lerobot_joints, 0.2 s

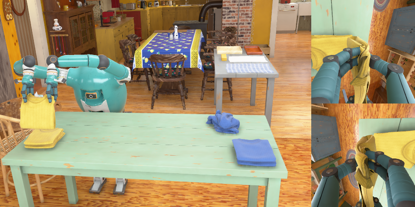R joints 136 66 -74 80 87 -85 -138, 681 -193 1051, 52 4 -85, -85 -7 -52, 5, tips 0 -11 143, 12 12 145, -12 11 145. L joints 152 27 -94 54 -84 83 62, 669 -50 1048, 51 5 -86, 85 6 52, 2, tips 0 9 143, 12 -10 145, -12 -10 145. Torso joints 326. Base. Camera 2297 822 1661, -92 -15 -35, -15 99 -4
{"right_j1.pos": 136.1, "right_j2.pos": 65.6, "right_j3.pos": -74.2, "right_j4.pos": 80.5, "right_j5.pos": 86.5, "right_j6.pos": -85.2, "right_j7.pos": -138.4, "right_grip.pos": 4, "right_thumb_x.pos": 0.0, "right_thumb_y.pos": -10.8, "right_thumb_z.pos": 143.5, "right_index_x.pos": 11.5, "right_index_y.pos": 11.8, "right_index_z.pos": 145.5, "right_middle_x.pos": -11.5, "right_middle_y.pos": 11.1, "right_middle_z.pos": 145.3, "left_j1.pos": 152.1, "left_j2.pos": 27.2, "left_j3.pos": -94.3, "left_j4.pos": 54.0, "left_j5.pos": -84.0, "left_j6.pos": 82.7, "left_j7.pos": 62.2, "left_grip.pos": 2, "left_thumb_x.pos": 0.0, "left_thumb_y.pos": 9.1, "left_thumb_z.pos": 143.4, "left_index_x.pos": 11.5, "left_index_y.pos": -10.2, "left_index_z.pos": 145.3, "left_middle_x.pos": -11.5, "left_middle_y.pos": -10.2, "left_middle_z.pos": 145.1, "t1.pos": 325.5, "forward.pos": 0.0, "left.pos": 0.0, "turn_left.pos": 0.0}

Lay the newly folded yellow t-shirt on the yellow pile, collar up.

{"right_j1.pos": 134.3, "right_j2.pos": 65.9, "right_j3.pos": -73.9, "right_j4.pos": 79.2, "right_j5.pos": 85.6, "right_j6.pos": -82.3, "right_j7.pos": -140.8, "right_grip.pos": 0, "right_thumb_x.pos": 0.0, "right_thumb_y.pos": 8.0, "right_thumb_z.pos": 133.5, "right_index_x.pos": 11.5, "right_index_y.pos": -3.4, "right_index_z.pos": 138.8, "right_middle_x.pos": -11.5, "right_middle_y.pos": -2.2, "right_middle_z.pos": 139.3, "left_j1.pos": 151.2, "left_j2.pos": 24.9, "left_j3.pos": -95.2, "left_j4.pos": 51.1, "left_j5.pos": -85.6, "left_j6.pos": 81.2, "left_j7.pos": 62.7, "left_grip.pos": 0, "left_thumb_x.pos": 0.0, "left_thumb_y.pos": -7.9, "left_thumb_z.pos": 134.4, "left_index_x.pos": 11.5, "left_index_y.pos": 3.6, "left_index_z.pos": 139.1, "left_middle_x.pos": -11.5, "left_middle_y.pos": 3.9, "left_middle_z.pos": 138.9, "t1.pos": 325.5, "forward.pos": 0.0, "left.pos": 0.0, "turn_left.pos": 0.0}
